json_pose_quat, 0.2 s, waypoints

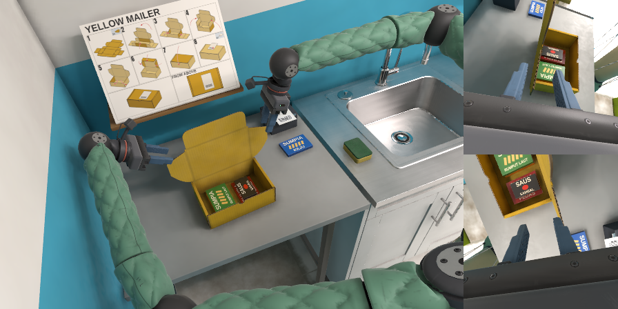R 752 172 243, 6 31 -95, 96 -28 -3, 39. L 831 495 240, -13 -81 -57, -99 14 1, 40. Base. Camera 70 628 956, 64 -29 -71, -52 -84 -12
{"right": {"position": [0.752, 0.172, 0.243], "rotation": [0.106, -0.791, -0.590, -0.119], "gripper": 0.039}, "left": {"position": [0.831, 0.495, 0.240], "rotation": [0.353, 0.583, -0.669, 0.298], "gripper": 0.040}, "base": [0.000, 0.000, 0.000]}

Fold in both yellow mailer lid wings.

{"right": {"position": [0.781, 0.168, 0.245], "rotation": [0.115, -0.748, -0.641, -0.129]}}
